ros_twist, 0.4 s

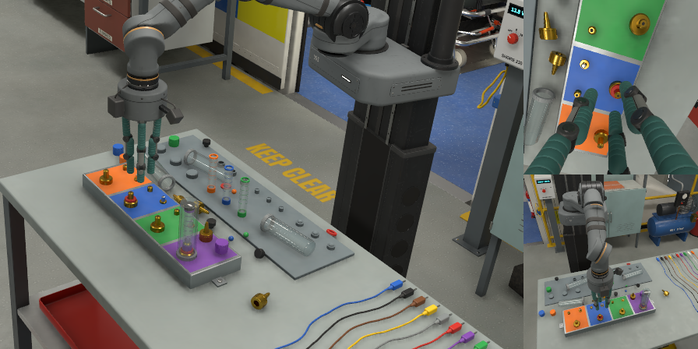R 664 104 124, 0 0 -100, 37 93 0, 34. Base. Camera 1232 1496 990, -46 -74 -50, -87 48 9

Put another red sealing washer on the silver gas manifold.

twist: {linear: {x: -0.196, y: 0.107, z: 0.035}, angular: {x: 0.00, y: -0.01, z: 0.00}}
gripper: {position: 0.037}
cmd_vel: {linear: {x: 0.000, y: 0.000}, angular: {z: 0.000}}
